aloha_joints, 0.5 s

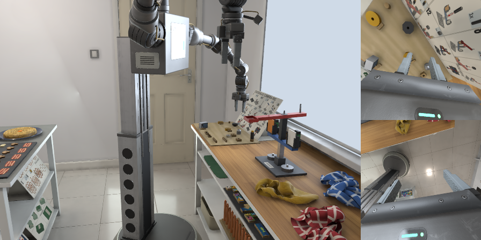R joints -28 138 27 110 -64 34 113, 460 -420 558, 0 0 -100, 48 -88 0, 110. L joints 74 72 -122 75 -43 7 -13, 365 650 149, 0 0 -100, 94 -35 0, 44. Torso joints 930. Base. Camera 630 -1441 629, -31 92 -26, 95 32 0
[1.292, 1.256, -2.135, 1.304, -0.745, 0.115, -0.234, 0.40, -0.489, 2.407, 0.468, 1.924, -1.109, 0.596, 1.971, 1.00, 0.930, 0.000, 0.000, 0.000]

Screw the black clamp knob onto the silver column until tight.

[0.975, 1.130, -2.126, 0.885, -0.486, 0.375, -0.216, 0.40, -0.489, 2.406, 0.467, 1.924, -1.109, 0.595, 1.970, 1.00, 0.930, 0.000, 0.000, 0.001]
